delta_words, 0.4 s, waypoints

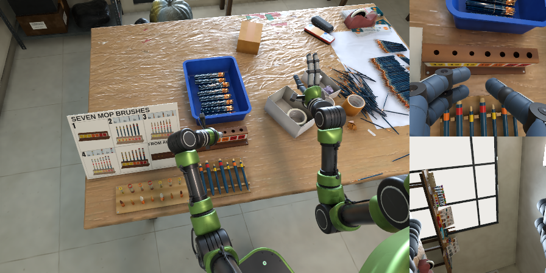R 393 752 763, -17 -26 95, 4 -97 -25, 126, tips 0 -75 146, 12 74 147, -12 74 147. L 48 955 587, 12 82 56, 98 -18 6, 17, tips 0 18 146, 12 -17 146, -12 -17 146. Base. Camera 1912, 3 85 52, 100 -3 0

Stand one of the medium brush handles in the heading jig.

R right 0 tipaway 0t500500500i500500500m500500500 L left 37 down 87 near 75 tipnear 21 cw 3 tipright 16 open 1t500500500i500500500m500500500 B500500500
